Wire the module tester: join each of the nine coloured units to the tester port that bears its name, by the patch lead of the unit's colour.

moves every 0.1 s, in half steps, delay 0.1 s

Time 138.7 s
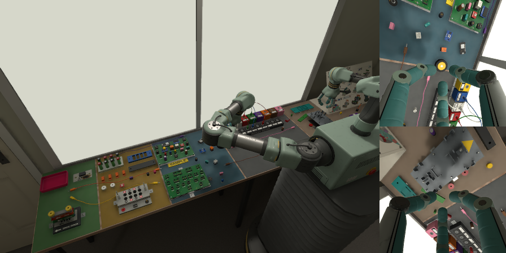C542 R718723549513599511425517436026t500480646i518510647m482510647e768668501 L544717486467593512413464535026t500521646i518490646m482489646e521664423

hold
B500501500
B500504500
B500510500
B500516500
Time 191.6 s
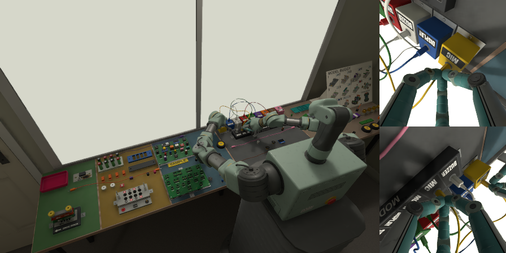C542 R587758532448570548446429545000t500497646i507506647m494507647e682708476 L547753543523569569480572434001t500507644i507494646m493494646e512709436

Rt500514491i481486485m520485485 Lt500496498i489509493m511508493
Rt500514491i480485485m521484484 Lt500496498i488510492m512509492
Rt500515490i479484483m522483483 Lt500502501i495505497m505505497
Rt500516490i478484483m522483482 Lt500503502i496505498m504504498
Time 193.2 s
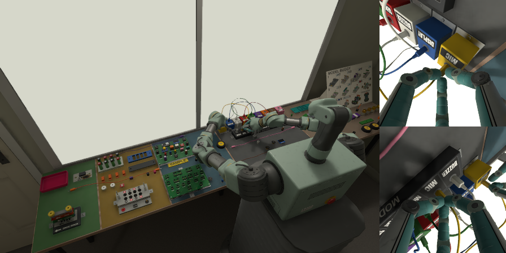C542 R587759532448571547446430546003t500492644i508506644m492506645e682708477 L547753543522570568480572433011t500515646i510492645m489493646e512709436

R501492494t500491502i511505502m489505502 L503490495i508497501m494497501
R505486491i505502501 L499484490i503499500m498499500
R511476486i501500500m496502500 L496478484
R521462477 L491468473i499500500
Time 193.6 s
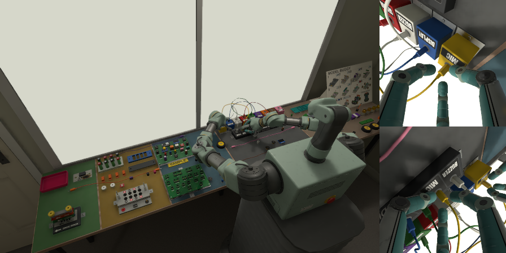C542 R587758532448572547445430546028t500479647i519511647m481511646e682707477 L547752542522570568480571433027t500521646i519489647m481489647e512708435

R530446469499498497500 L489454461500502500500
R543428460499494495500m501499500 L483438447498504503500
R553410450501488491500m502499500 L480422436494506506500
R566406449499480486500 L472412427489508510500e434446478
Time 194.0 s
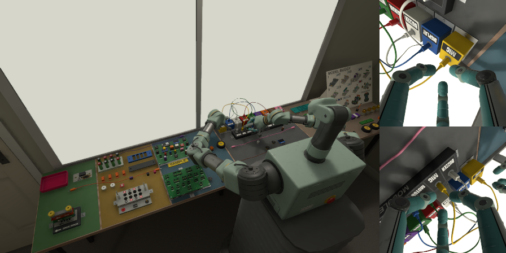C542 R592749527449573546444431546028t500479647i518511646m479512646e688703476 L545745537523570567479571433026t500521646i518489647m481489647e506707432

R574414456499472478500m502499500 L461412422485514514500e433430480
R577434469499466474500 L448426424480518518500
R574456482499462471500 L438446432475522522500
R569472490500460469500 L430464441474524524500
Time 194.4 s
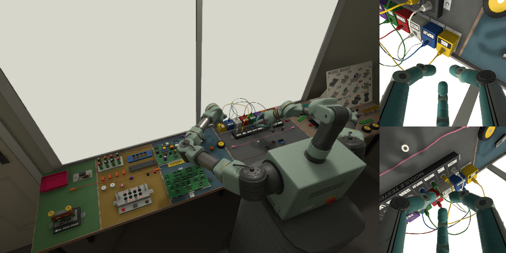C542 R604736520451578539430438536027t500479647i518510646m482511646e699691475 L539732524521577560468563429026t500521646i518489647m481489647e494698428

R566480495498460468500 L429474448473526526500
R565480497498460468500 L428478449473526526500
R568480497498462468500 L430478450473526526500
R568480497500462469500 L430478450472526527500
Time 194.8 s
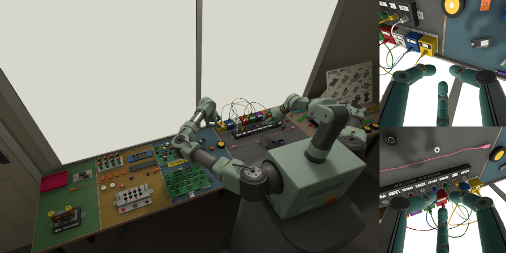C542 R616734519458586528414452519026t500479647i518510646m482511646e704683474 L527728516517588545450547427026t500521646i518489647m481489647e488688426

R566480495500460469500 L430478450472526527500
R566482495500460469500 L430478450472526527500
R565480497499460467500 L430480450473526526500
R565480497501460468500 L429480452473524526500
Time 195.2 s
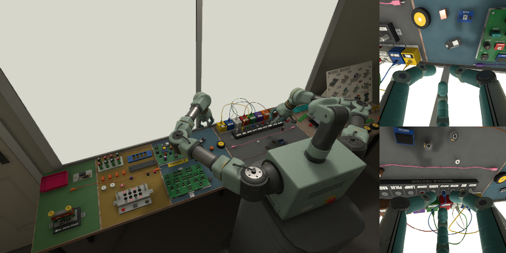C542 R627731519468593519405468499026t500479647i518510646m482511646e707678472 L516726508508596529434526430026t500521646i518489647m481489647e486680426

R565480497501460468500 L429480452473524526500
R566482495500462469500 L430480450472524527500
R566482495498462468500 L431478451472526527500
R566482495498462468500 L432480450472526527500
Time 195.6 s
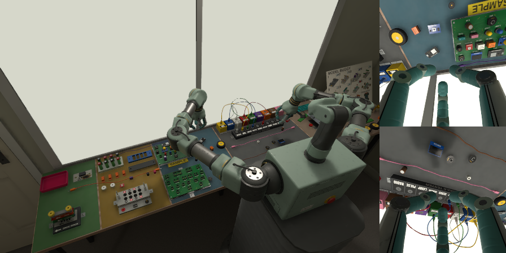C542 R638728518481597514404485477026t500479647i518510646m482511646e708674472 L504723500497599513422506438026t500521646i518489647m481489647e484673425

R566480495501460468500 L431480451473526526500
R566482495501460468500 L430482450473524526500
R564482494500460469500 L430482450473524526500
R562482493500462469500 L433482452475524527500
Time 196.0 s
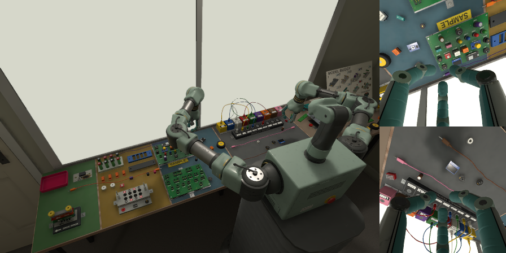C542 R650726518496599511410502456026t500479647i518510646m482511646e709671471 L492720492483599499415485450026t500521646i518489647m481489647e483668424

R559482496499466471500 L441482455477522523500
R550484495498470476500 L450484463481518519500
R538488495500478481500 L464488471485514514500
R524492496500486488500 L476492481489508510500
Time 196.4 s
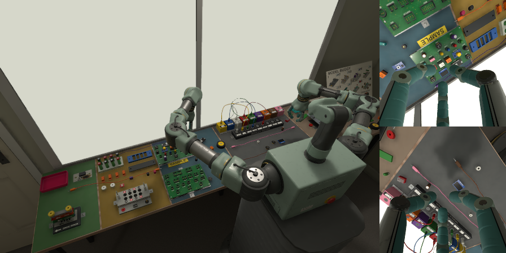C542 R659724517509599510422514440026t500479647i518510646m482511646e711669470 L482717485470595490412468464026t500521646i518489647m481489647e482665422

hold
L494496494
R501496498
hold
hold
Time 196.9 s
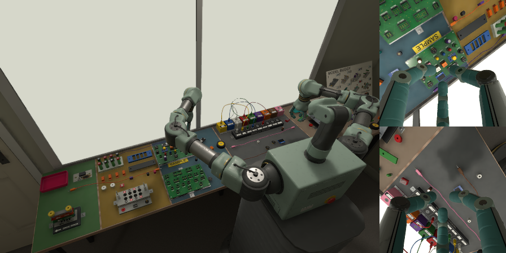C542 R662723517513599511425517436026t500479647i518510646m482511646e712668469 L480717483466593487413464467026t500521646i518489647m481489647e482664422

hold
hold
hold
R499498497 L502500497
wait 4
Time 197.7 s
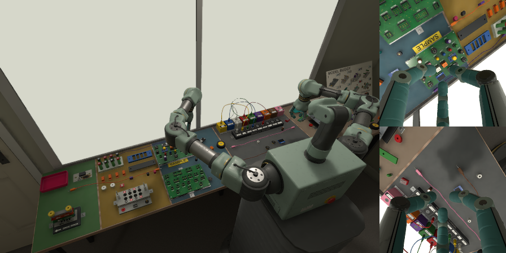C542 R662723517513599511425517436026t500479647i518510646m482511646e712668469 L480717483467593487413464467026t500521646i518489647m481489647e482664422

B500502500
B500506500
B501514500
B502522501
B502530501
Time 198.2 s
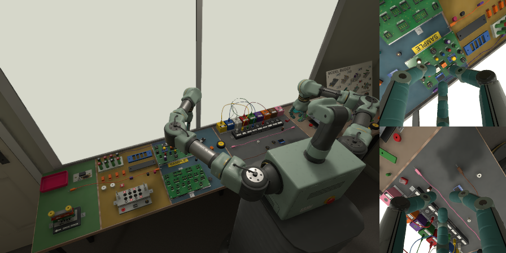C542 R661724517512599511425516436026t500479647i518510646m482511646e709668469 L479717483466593487413464467026t500521646i518489647m481489647e479664421

B502537501
B503544501
B504550501
L499496497 B504555501
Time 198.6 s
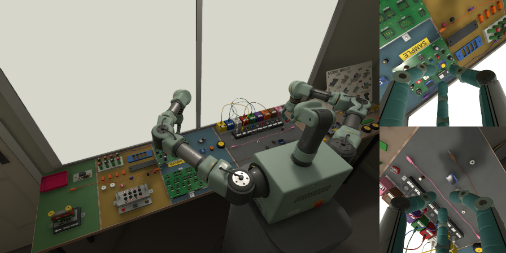C542 R646723513513599511425517436026t500479647i518510646m482511646e695668466 L464717479467593487413464467026t500521646i518489647m481489647e466665417

B504560501
B504565502
B504569502
B504572502
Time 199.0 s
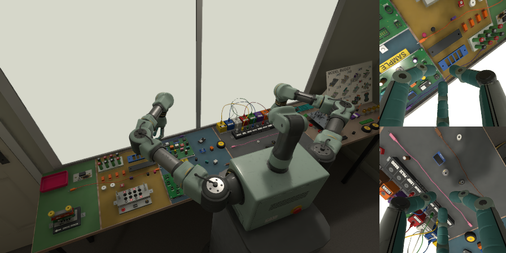C542 R623723507512599511425517436026t500479647i518510646m482511646e672668459 L441717472466593487413464467026t500521646i518489647m481489647e443664411

B505574502
B505576502
B505577502
B505576502
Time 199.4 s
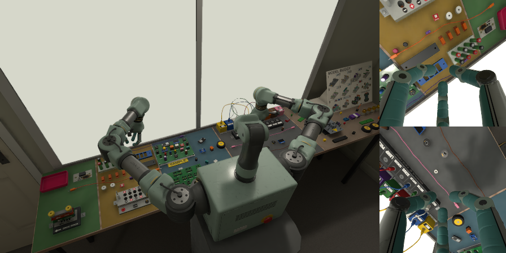C542 R593723499513599511426517435026t500479647i518510646m482511646e644668452 L412717463467593487413464466026t500521646i518489647m481489647e414664402

B505575502
B505573502
B505571502
B505568502
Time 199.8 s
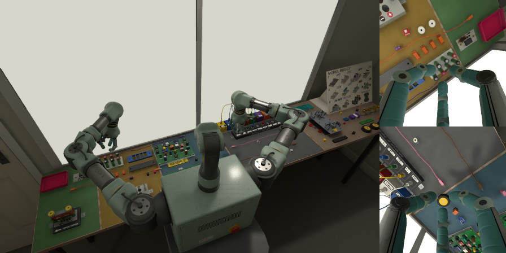C542 R563723491513599511426517435026t500479647i518510646m482511646e614668444 L382717454467593487413464466026t500521646i518489647m481489647e385664393

B504564502
B503559501
B503553501
B503547501
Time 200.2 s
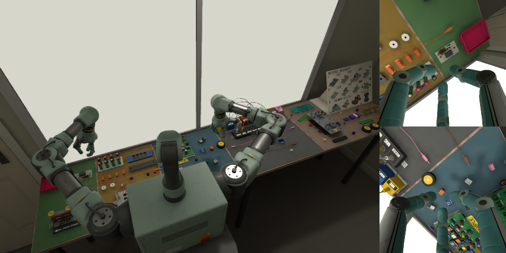C542 R537723484513599511426517435026t500479647i518510646m482511646e589668437 L356718446467593487413464465026t500521646i518489647m481489647e360664385

B503540501
B503533501
B502526501
B501519501
